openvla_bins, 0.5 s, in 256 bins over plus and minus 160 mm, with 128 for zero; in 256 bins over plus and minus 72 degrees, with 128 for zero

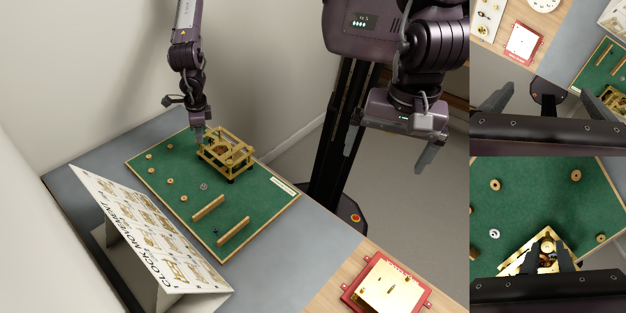R -117 -67 1040, 1 70 71, -13 -71 70, 26. L 264 1 559, 2 70 71, -92 -26 28, 110. Base. Camera 811, -2 -70 -71

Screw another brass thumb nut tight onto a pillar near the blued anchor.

128 124 124 128 128 128 61 128 128 128 128 128 128 255 128 128 128
